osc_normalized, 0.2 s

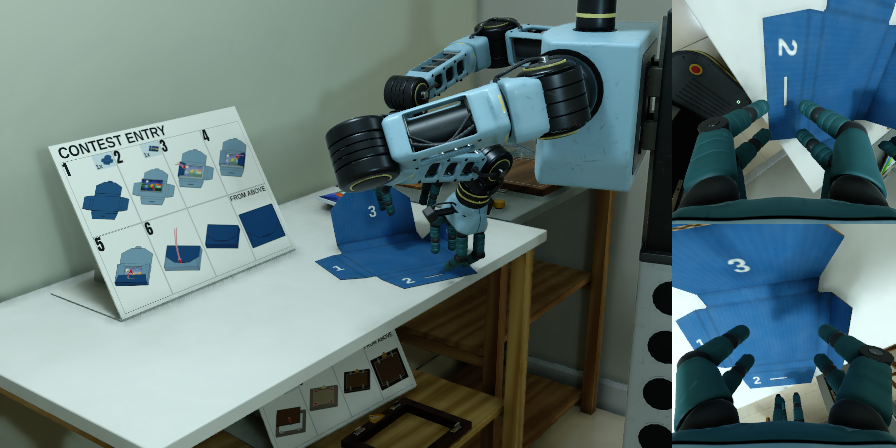R 403 -109 874, -2 0 -100, -73 -69 1, 70, tips 19 -43 129, 19 43 129, -19 43 129, -19 -43 129. L 276 13 828, 33 -27 -90, 70 -57 43, 30, tips 19 23 131, 19 -23 131, -19 -23 131, -19 22 131. Base. Camera -155 1505 1394, 38 -87 -31, -92 -40 -1

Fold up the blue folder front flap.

[-0.007, 0.011, -0.173, -0.002, -0.009, 0.101, -0.25, 0.000, 0.000, 0.000, 0.000, 0.000, 0.000, 0.000, 0.000, 0.000, 0.000, 0.000, 0.000, -0.002, 0.001, -0.015, -0.021, -0.018, 0.001, 0.46, 0.000, 0.000, 0.000, 0.000, 0.000, 0.000, 0.000, 0.000, 0.000, 0.000, 0.000, 0.000, 0.000, 0.000, 0.000]
